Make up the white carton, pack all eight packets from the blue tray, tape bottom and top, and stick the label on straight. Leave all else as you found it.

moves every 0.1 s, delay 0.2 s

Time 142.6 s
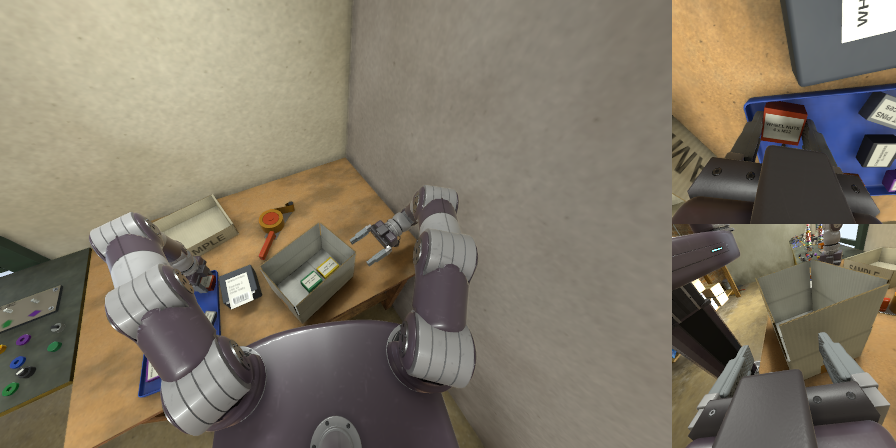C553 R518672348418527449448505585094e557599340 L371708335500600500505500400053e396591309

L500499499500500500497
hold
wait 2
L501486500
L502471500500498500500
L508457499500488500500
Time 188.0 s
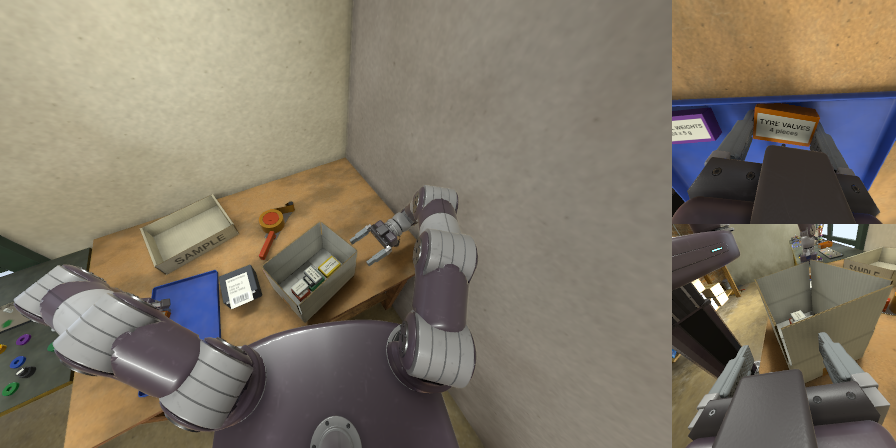C553 R518672349418527449448505585094e557599340 L343711299500600500489500599076e379596283

hold
hold
hold
L501484500
L503469501501501500500
L512458504501506500497
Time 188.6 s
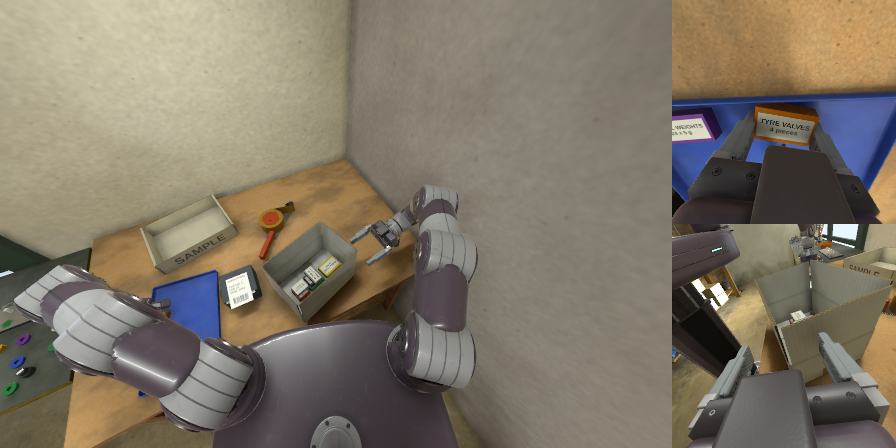C553 R518672349418528449448505585094e558599340 L343707299500600500489500599073e379594283

L525454508500513500509
L538455513499519500500
L546460515499523499500
L550463517500525499500
L551464517500526499500
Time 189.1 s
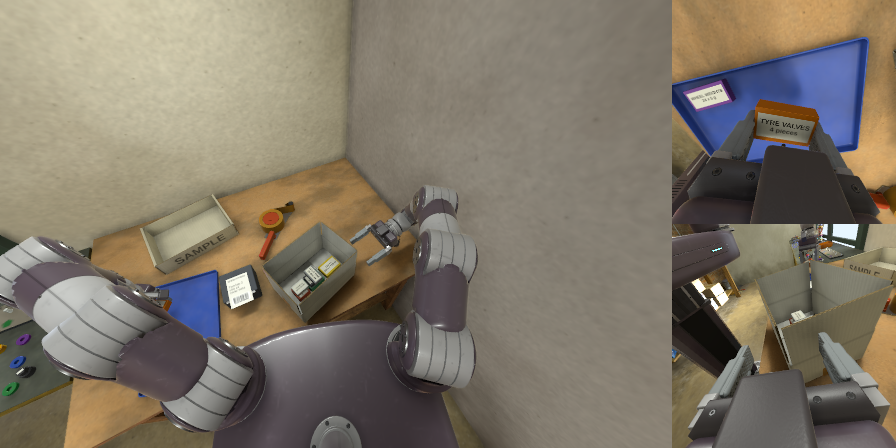C553 R518672349418527449448505585094e557599340 L358687304499600500515500599073e391571286

L552467517500526499500
L554469518500528499500
L555472519500529499500
L555474519500529499500
L556476519500530499500
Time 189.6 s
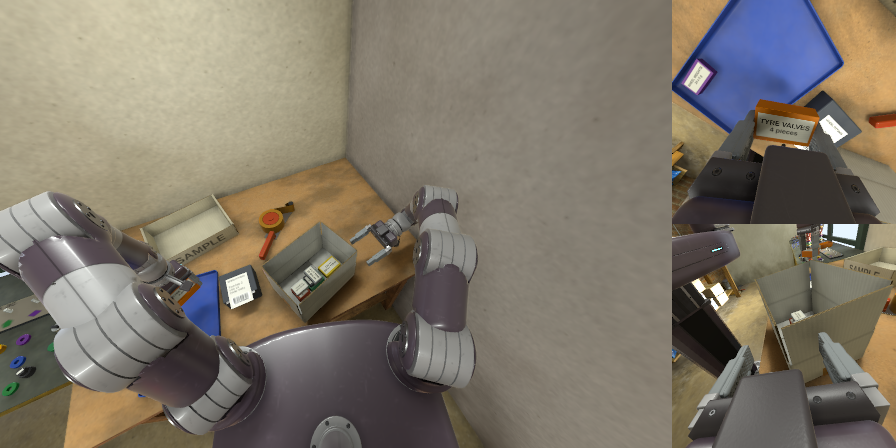C553 R518672349418527449448505585094e557599340 L385670314499600500561501580073e412553289

L557479520500531498500
L558482520500530498500
L559485520500530499500
L559489520500529499500
L560493520500529498500
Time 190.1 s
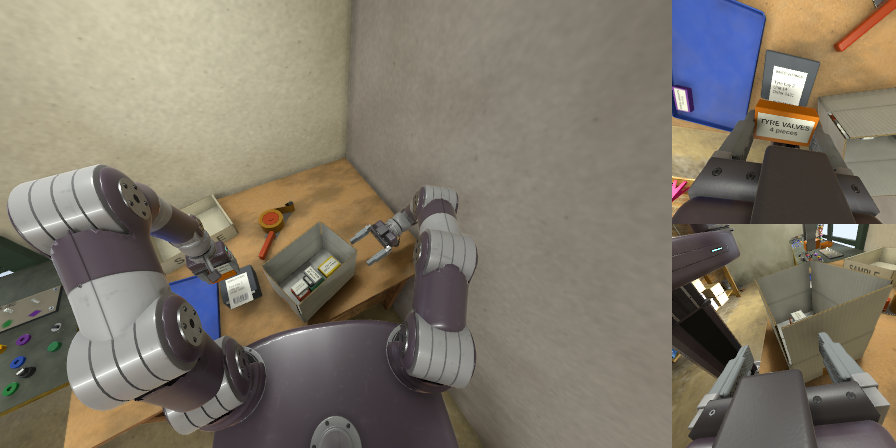C553 R518672349418527449448505585094e557599340 L419659327498600500595502530073e432545290

L560496521501529498500
L560498521501528498500
L560499521500527499500
L560499521500527499500
L561500521500527499500
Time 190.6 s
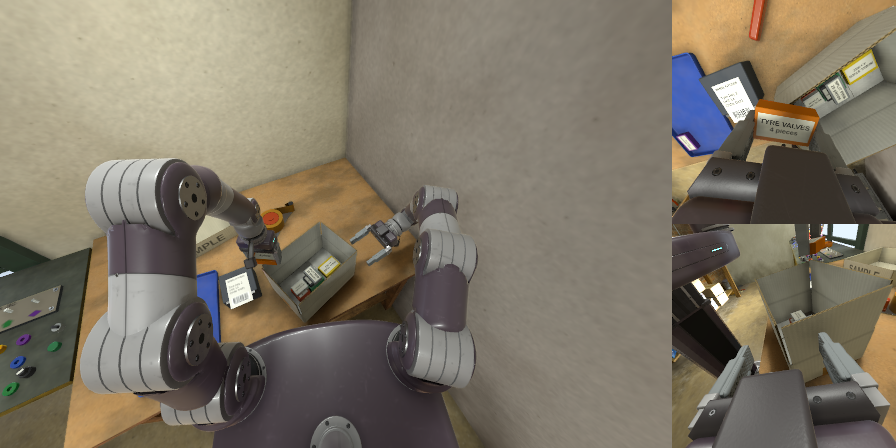C553 R518672349418527449448505585094e557599340 L448658337499600500599501484073e448545295

L562500521501528498500
L560500521501528498500
L559501521500527499500
L548513516500522499500
L535523511501516499500
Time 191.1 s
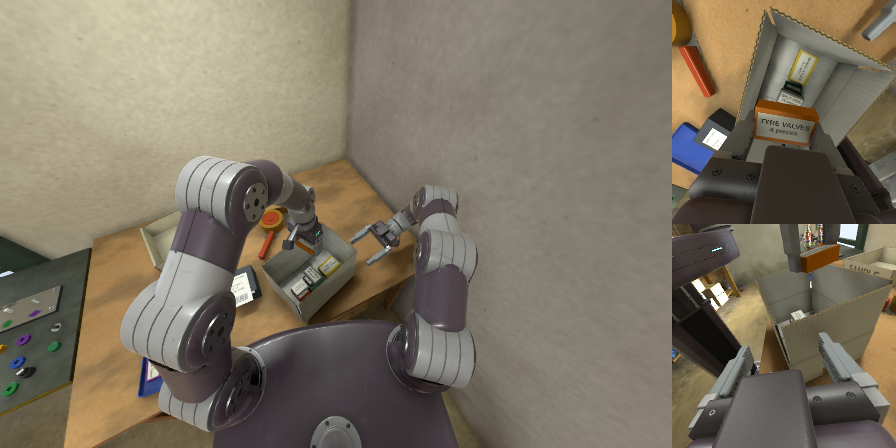C553 R518672348418527449448505585094e556599340 L482659350498600499576501435073e464552303

L518517506501508498500
L505506502
hold
hold
L500499499
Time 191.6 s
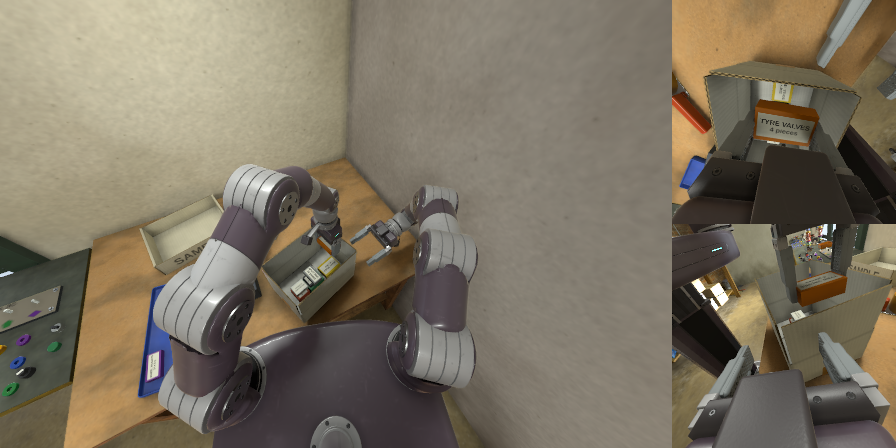C553 R518672348418527449448505585094e556599340 L489665353500600500569500427073e470559307

hold
L499512499
L499535499
L499550499
L499556499
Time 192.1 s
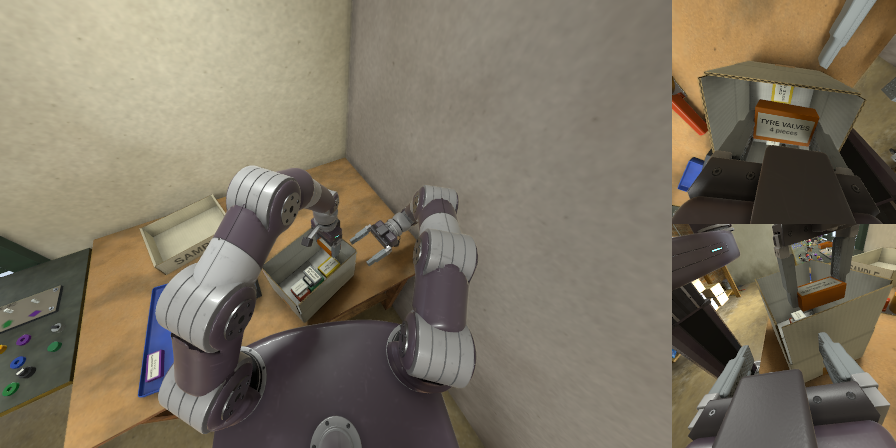C553 R518672349418527449448505585094e556599340 L489672353500600500569500427073e471563310

L499554499501500500500
L498551498
L498542498
L499528499
L499515499
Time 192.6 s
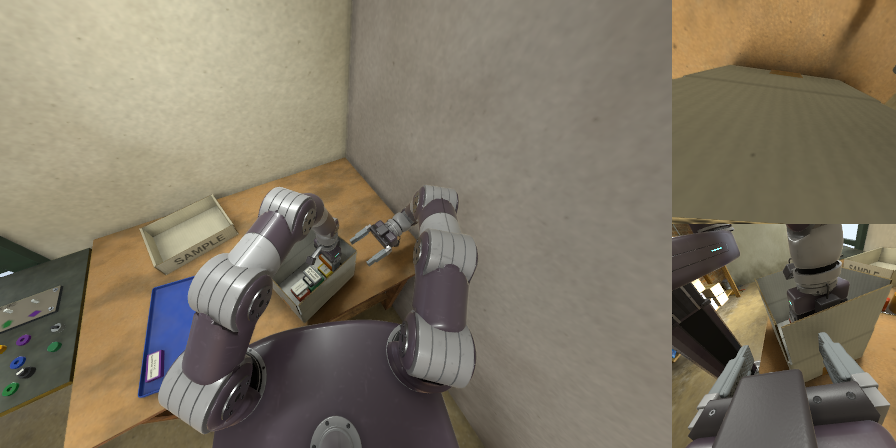C553 R518672348418527449448505586094e556599340 L489699353500600499569500427073e475583318

L499505498
L499501498500500500512
hold
hold
hold
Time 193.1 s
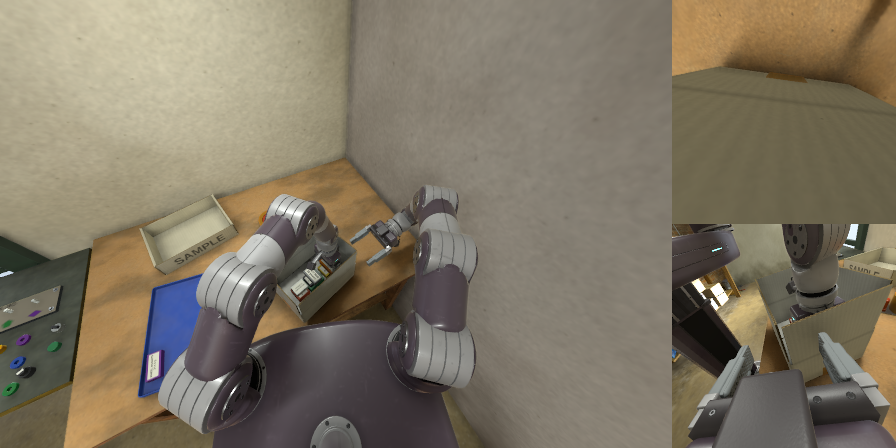C553 R518672348418527449448505585094e556599340 L489704353500600500569500427085e475587319

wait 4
L498499499
hold
hold
hold
L500482499
L500464499
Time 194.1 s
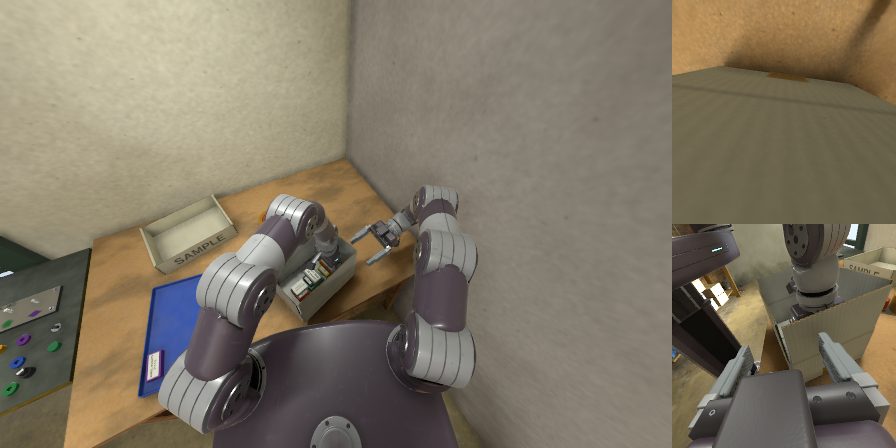C553 R518672348418527449448505585094e556599340 L488704353500600500569500427085e475587319

L500448499
L500440499
L500435499
L498435498
L489445493500495500500
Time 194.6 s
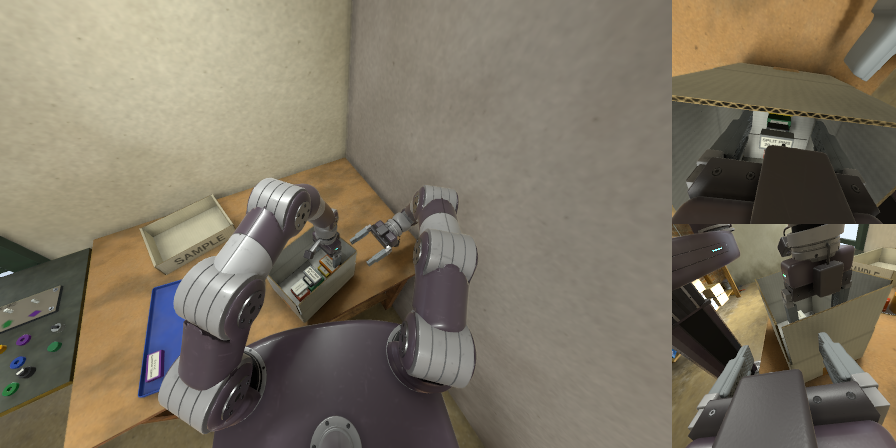C553 R518672348418527449448505585094e556599340 L489677353500600501569501427085e472566311

L478458486500488500503
L464476477499479500500
L451490469499472500500
L445497465499468501500
L444498464499467501503
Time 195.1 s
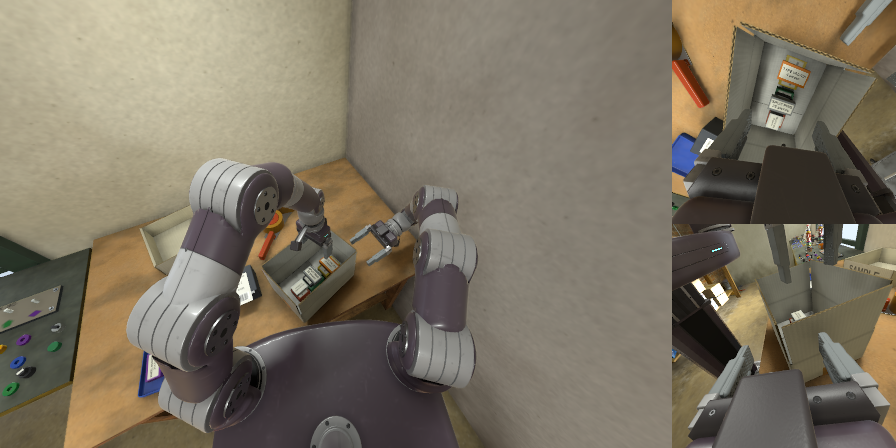C553 R518672348418527449448505585094e556599340 L474659344501600501586500450088e461550299

L444499464499467501500
L443500463500467501500
L443500463500468501500
L444499464499468501500
L444501464499467501500
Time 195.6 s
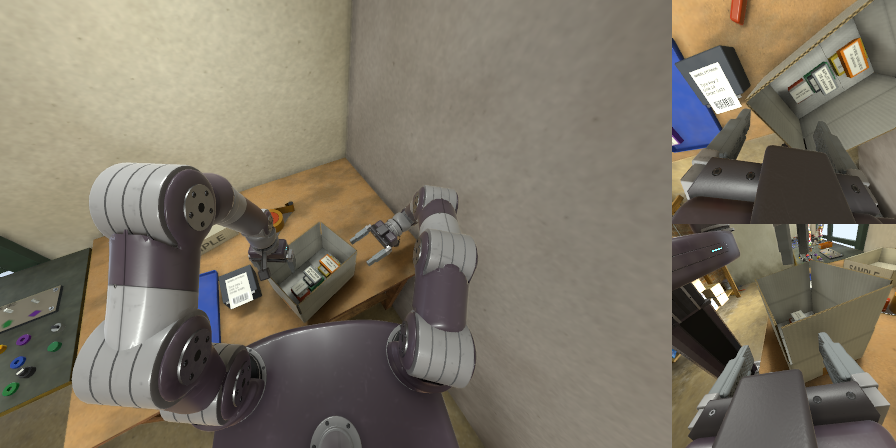C553 R518672349418527449448505585094e557599340 L445659325501600501600499507091e446542288

L445504464499467501500
L444507464499467501500
L444508464499467501500
L445510464499467501500
L446512464499467502500
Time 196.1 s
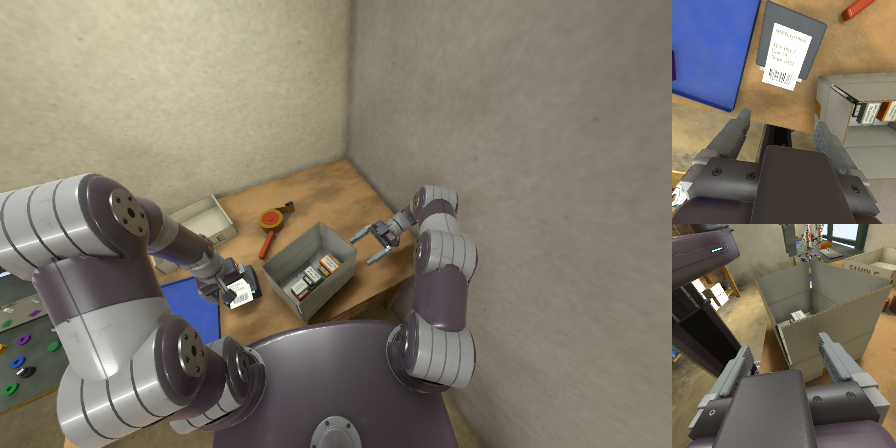C553 R518672349418527449448505585094e557599340 L416662306501600501577498563091e430542280

L446514465499468502500
L446517465499468502500
L447520465499469501500
L448522466499470501500
L449524467499471502500
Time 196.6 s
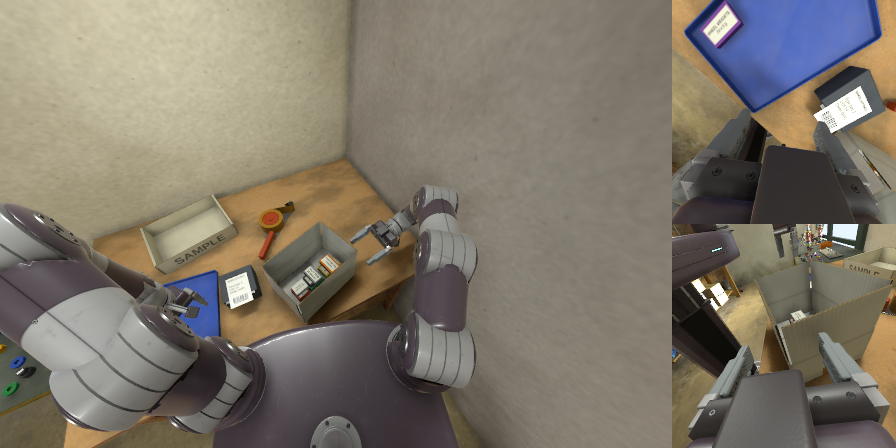C553 R518672349418527449448505585094e557599340 L385672286501600501523499597091e410549274

L450527467499471502500
L451529467499472501500
L453530469499473501500
L460534473499477501500
L471535479500483501500
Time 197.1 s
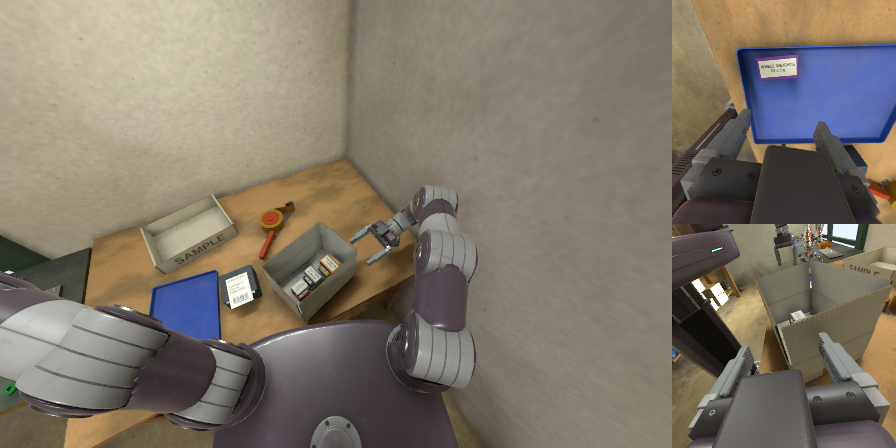C553 R518672349418527449448505585094e557599340 L361685271501600501477500597091e389565265

L484523488500491502500
L494508496
hold
hold
L501499499
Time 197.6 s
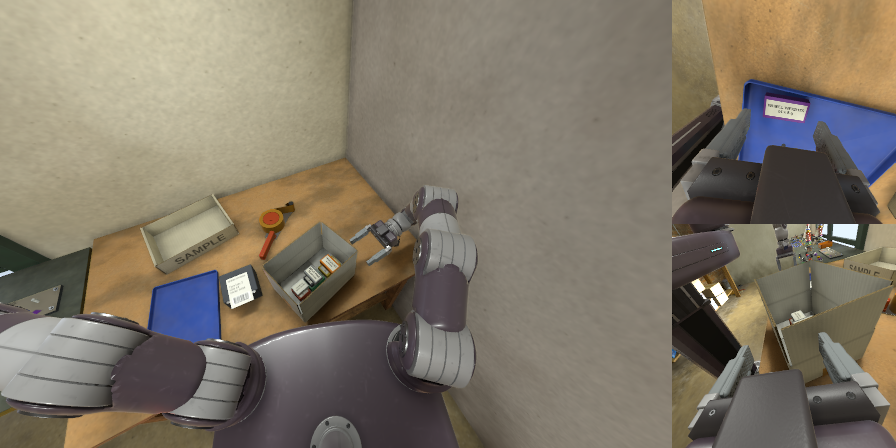C553 R518672349418527449448505585094e557599340 L353695266500600501462500592091e382575262

hold
L501499499
hold
hold
L502511501
L502524503
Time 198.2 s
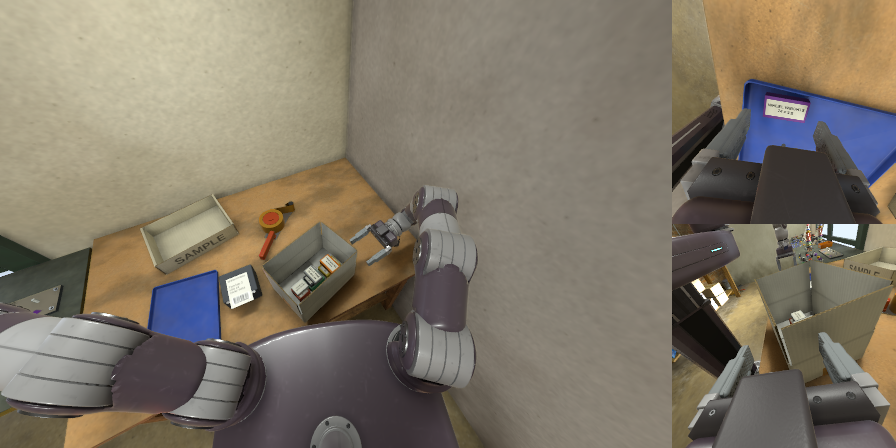C553 R518672349418528449448505585094e557599340 L353695266500600500462500592091e382575262

L501529502
L501526500500500500500
L501520499
L502514499
L502507499
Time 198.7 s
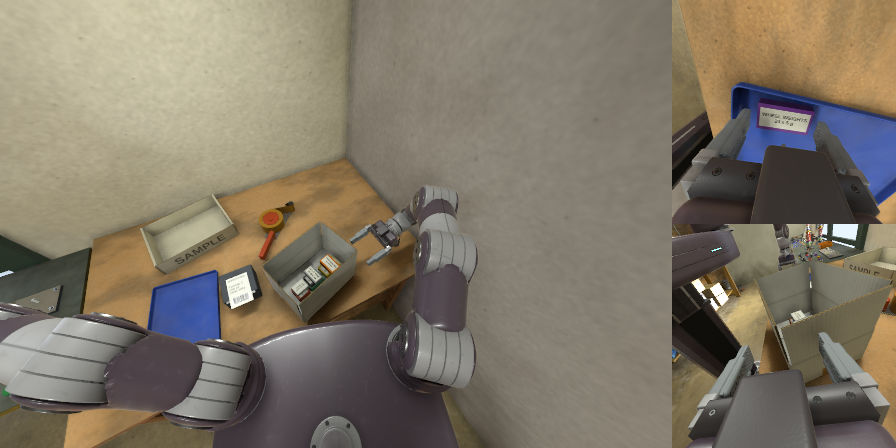C553 R518672349418528449448505585094e557599340 L354709267500600500462500592091e378586264

L501502499
hold
L500499500500500500497
hold
L501499499500500500497
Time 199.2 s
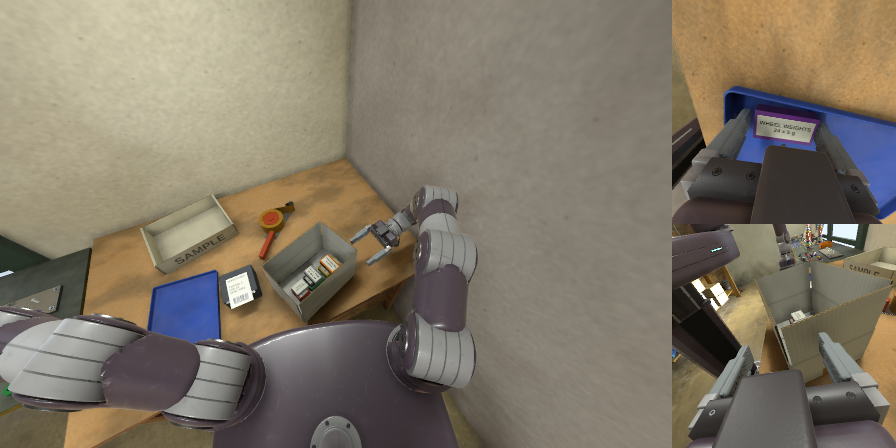C553 R518672349418527449448505585094e557599340 L354711267500600500462500592091e378588264

hold
L501499499500500500497
hold
L501499500500500500497
hold
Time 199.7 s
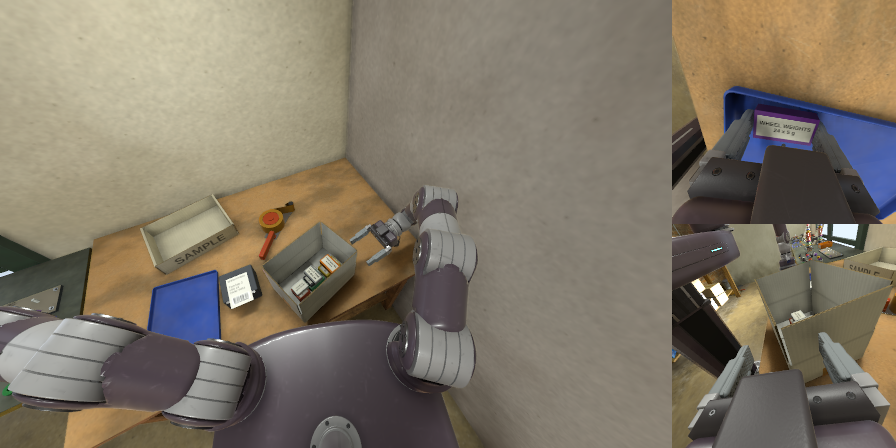C553 R518672349418527449448505585094e557599340 L354711267500600500462500592082e378588264

L501499499500500500497
hold
hold
hold
L500484499
L502468501500501500500
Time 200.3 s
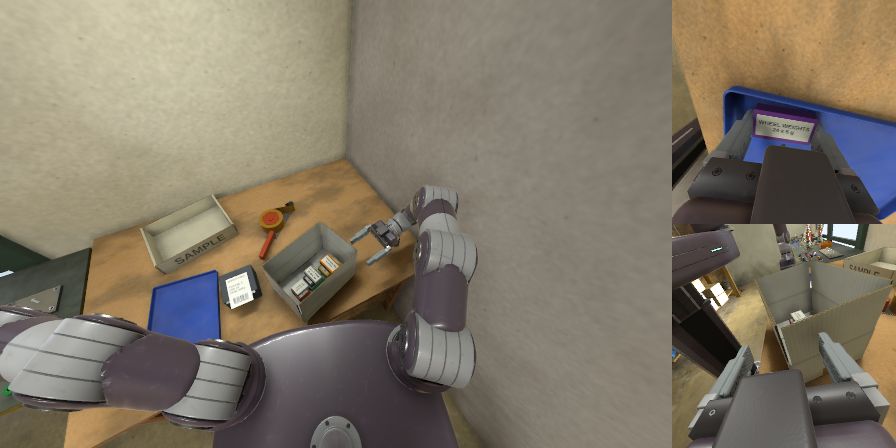C553 R518672349418527449448505585094e557599340 L354711267500600500462500592078e378588264

L513458507500506501500
L526454514500513500500
L537456522500520500500
L544461527500525500500
L547465528500527499500
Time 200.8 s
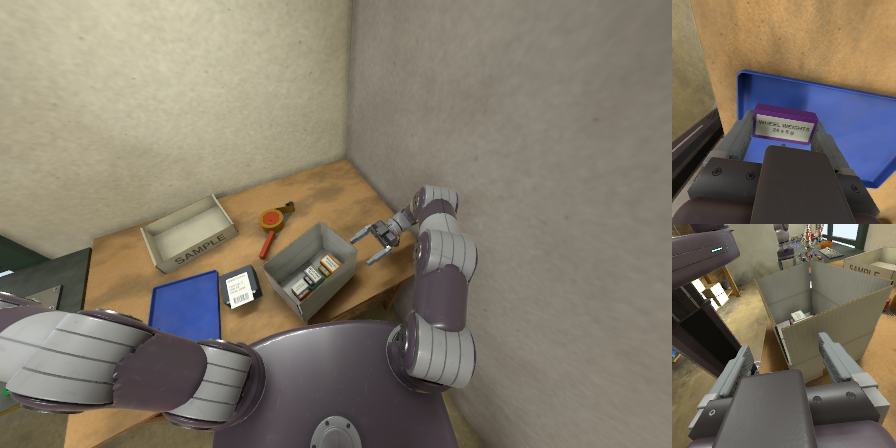C553 R518672349418527449448505585094e557599341 L361693272499600500474500597078e388568268

L548466529500528499500
L549467530500528499500
L550470530501529499500
L551473530501530498500
L553474531500531498500
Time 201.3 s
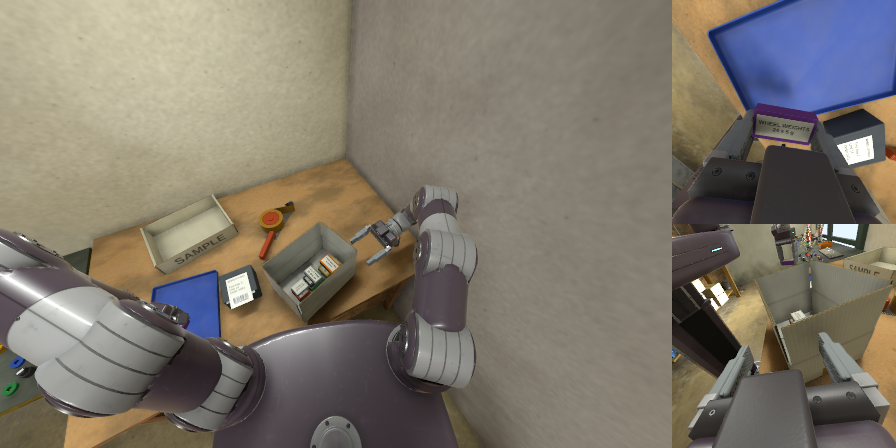C553 R518672349418527449448505585094e557599340 L388673289499600500530501596078e410551277

L553477532500531499500
L553480532501532499500
L554482532501532498500
L554483533501533498500
L555487534500533498500
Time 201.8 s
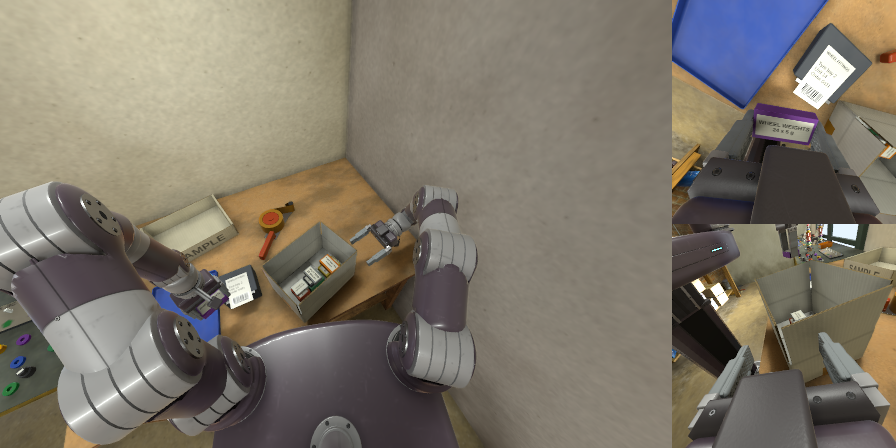C553 R518672349418527449448505585094e557599340 L416662307499600500577501564078e431542281

L555491534500533499500
L556494534501533498500
L556496534501532498500
L557498534501532498500
L557499534500533498500
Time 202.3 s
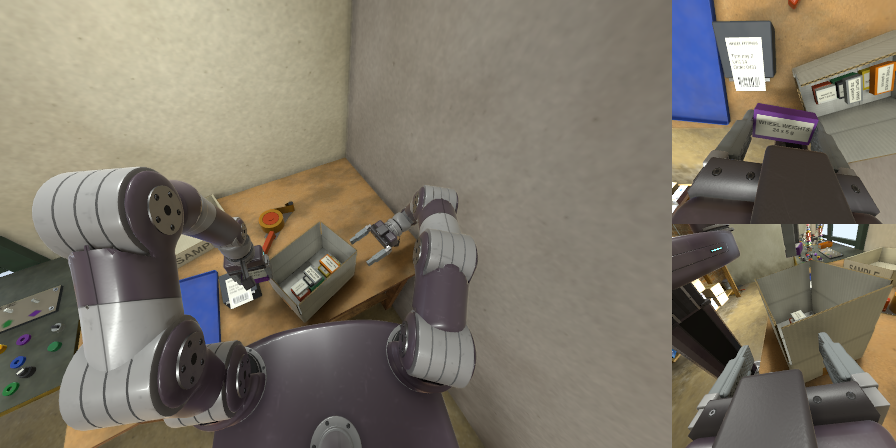C553 R518672349418527449448505585094e557599340 L442658324499600500599501514078e446542288

L556500534500532498500
L556499534501532498500
L556499534501533499500
L554501532501532499500
L545513526501526498500
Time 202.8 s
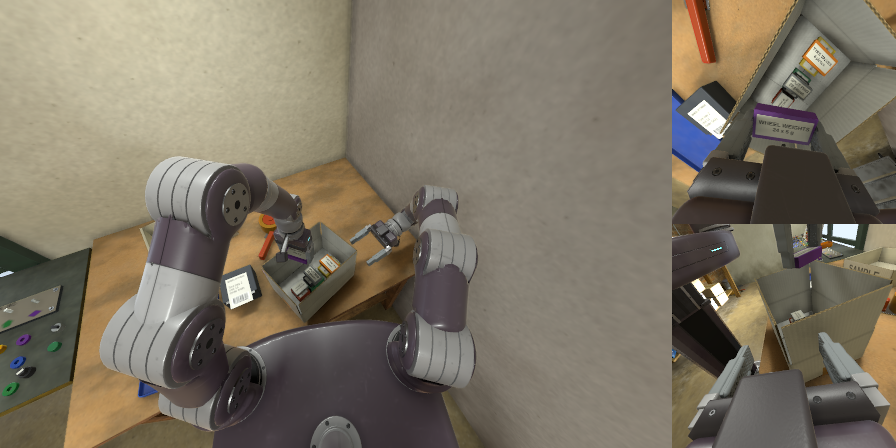C553 R518672348418527449448505585094e557599340 L475658344499600499587501450078e462550299

L533523520501519498500
L517518511501510499500
L505506503
L500499499501501499500
hold
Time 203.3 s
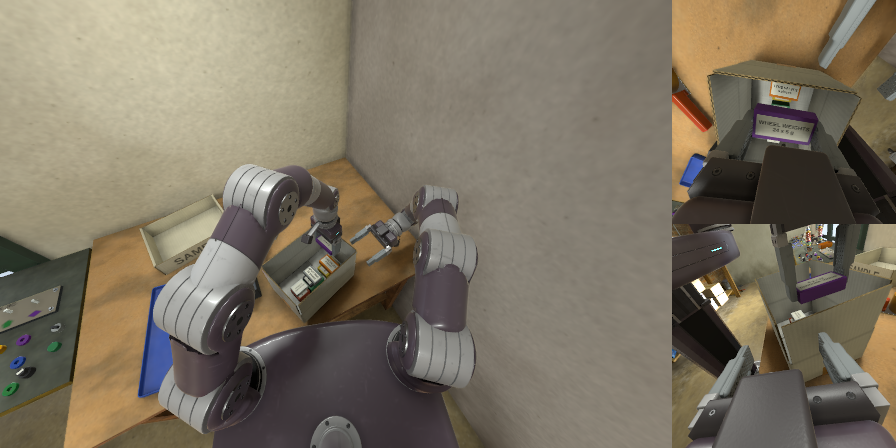C553 R518672348418527449448505585094e556599339 L489665353499600500569500428078e470559307

hold
hold
hold
L499499499
L498499499
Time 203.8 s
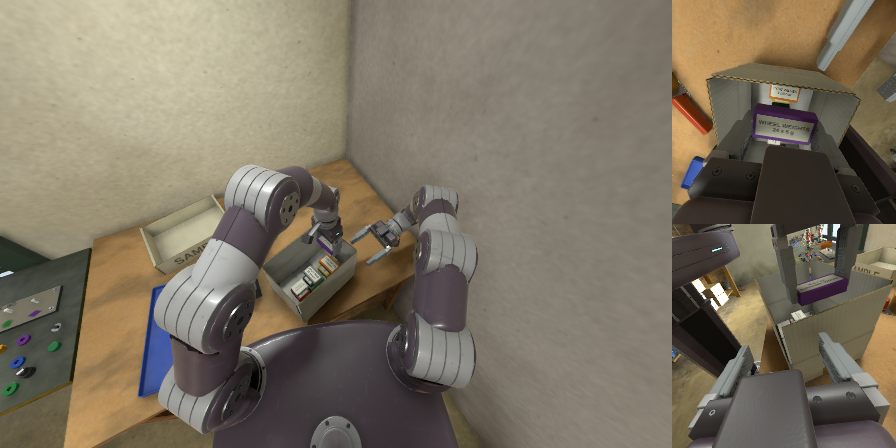C553 R518672348418527449448505585094e556599340 L489665353500600500568500427078e470559307

hold
hold
hold
L499520499
L499541499
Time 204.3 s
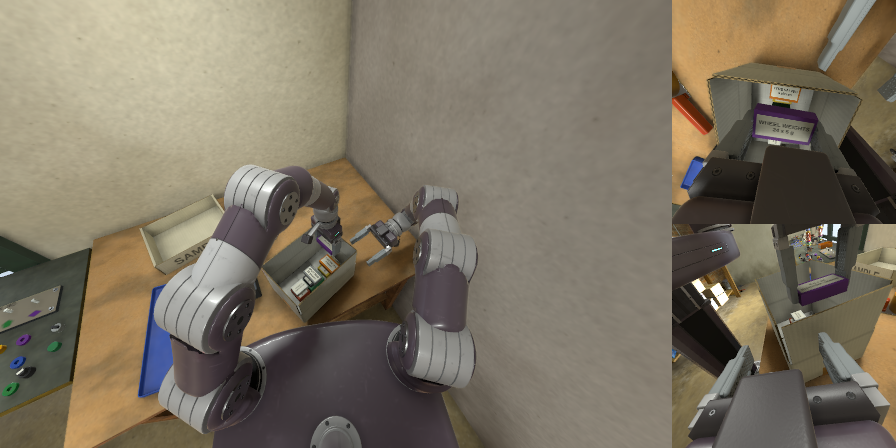C553 R518672348418527449448505585094e556599340 L489665354500600500568500427078e470559307

L499550499
L499549499
L499546498
L499540498
L499528498
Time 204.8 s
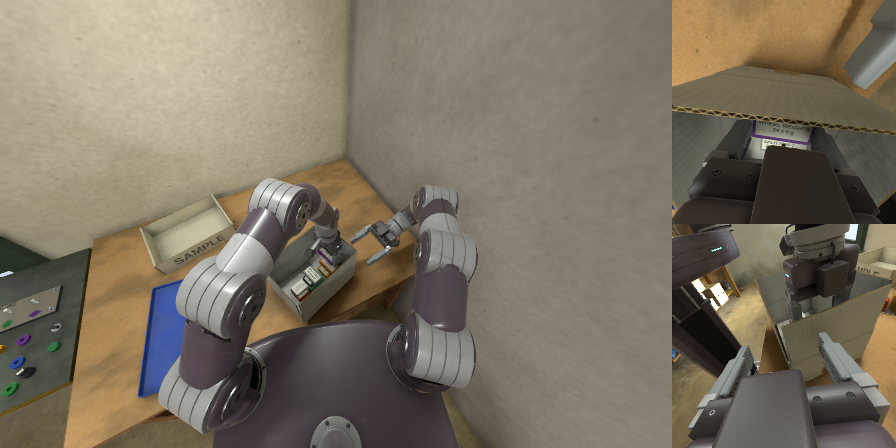C553 R518672348418527449448505586094e556599340 L489691353500600499568500427078e473576316

L499516498
L499507499
L499503499500500500512
hold
hold
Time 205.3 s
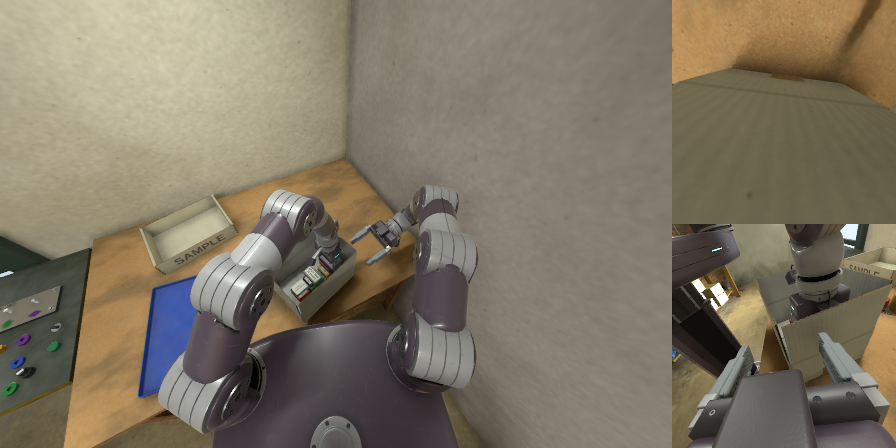C553 R518672348418527449448505585094e556599340 L489698354500600500568500427090e474583318

hold
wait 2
L499487499
L499474499
L499463499
L500455499
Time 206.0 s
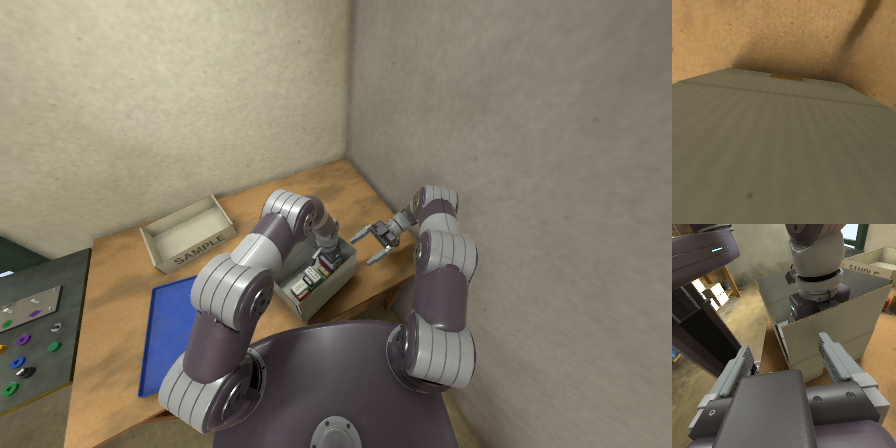C553 R518672348418527449448505585094e556599340 L489693353500600500568500427090e474579317

L500450499
L500448499
L499449499
L499452499
L499470499
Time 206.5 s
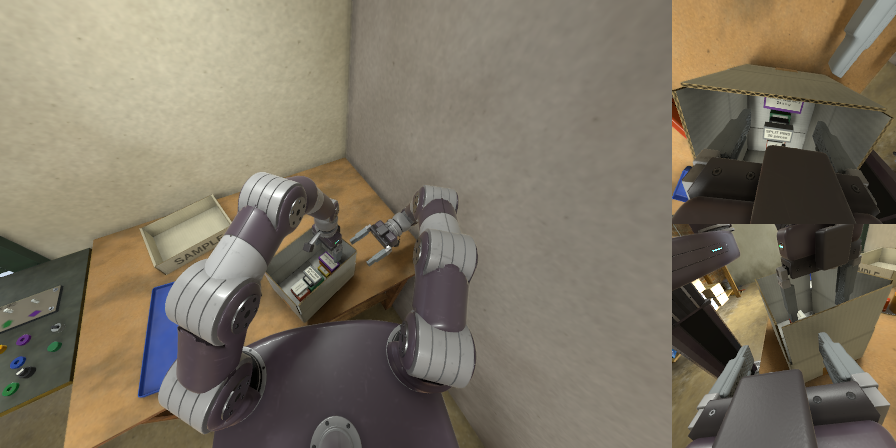C553 R518672348418527449448505585094e556599340 L489670354500600500568500427090e470561308

hold
L500498499
hold
L499499499
hold
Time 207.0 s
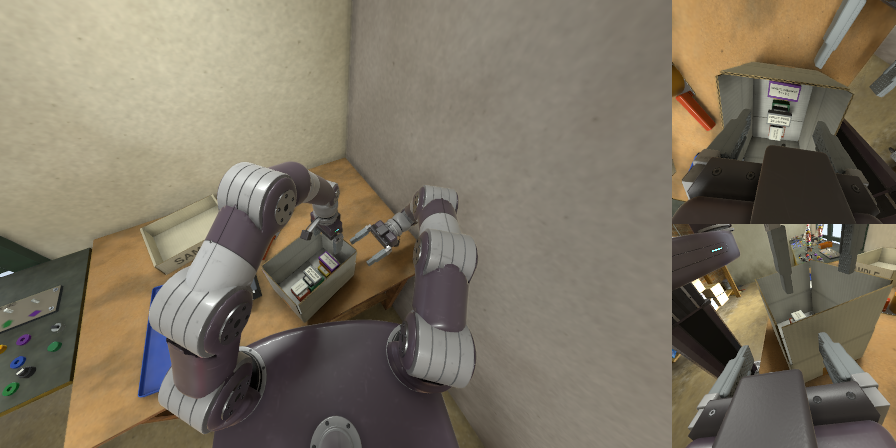C553 R518672348418527449448505585094e556599340 L489660354500600500569500427090e469557305

hold
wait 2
B500497504
B502488515
L499499498 B504476530
B506464545
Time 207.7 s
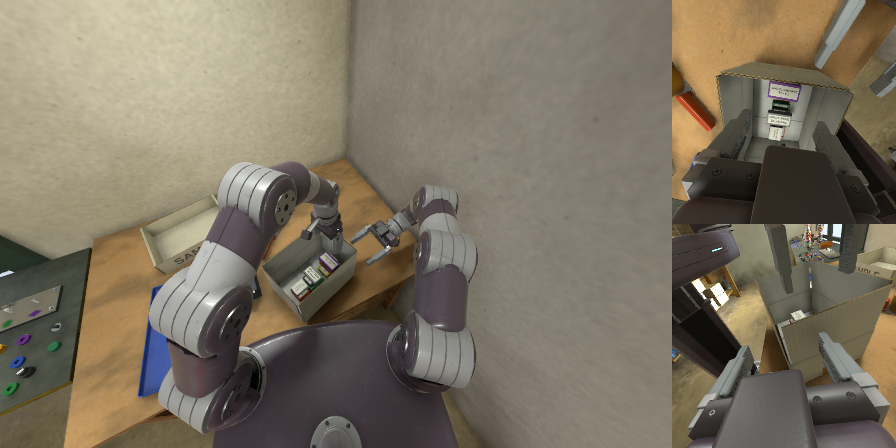C553 R518672349418528449448505585094e557599341 L489660354500600500569500427090e470557306

B508454557
B509448566
B510446569
B511445570
B510449565
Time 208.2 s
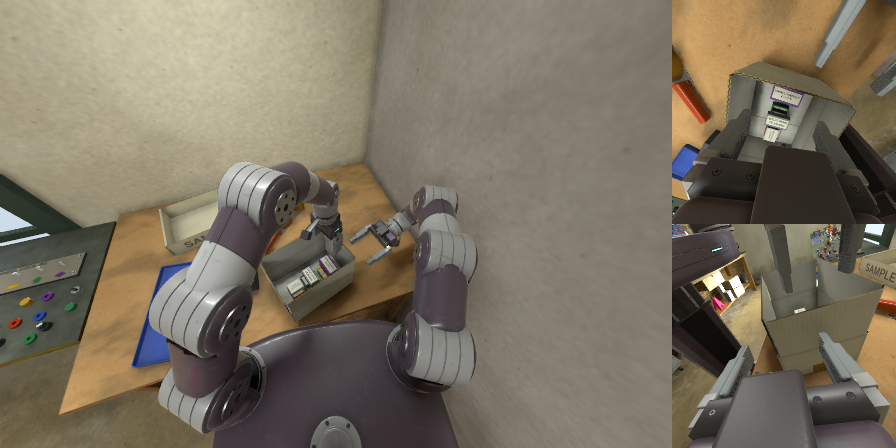C553 R518672349418527449448505585094e556599343 L489660354500600500569500427090e470557306

B508456556
B506465545
B504476531
L498499498 B502489515
hold
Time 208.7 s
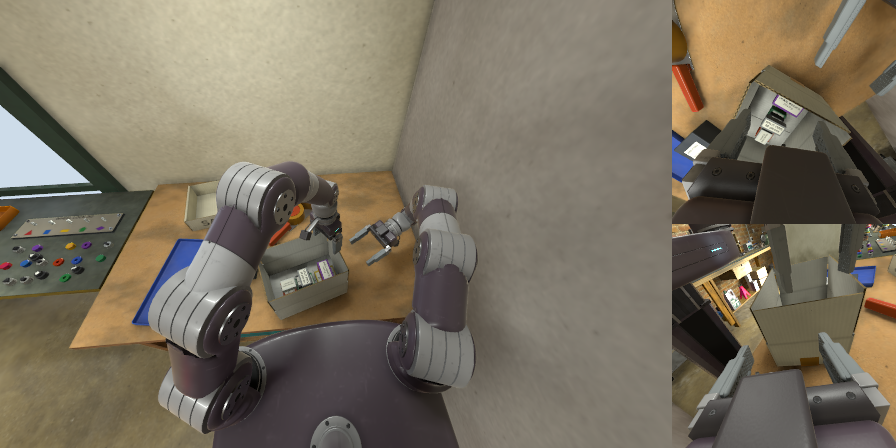C553 R517672348418527449448505585094e555599339 L488660353499600500569500427090e467556305

hold
hold
hold
hold
hold
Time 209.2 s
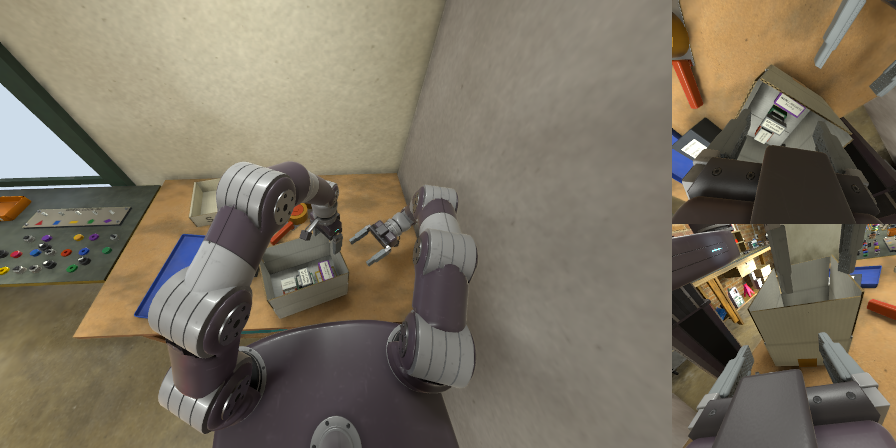C553 R518672348418528449448505585094e557599340 L489660353500600500569500427090e470557306

hold
hold
hold
hold
hold
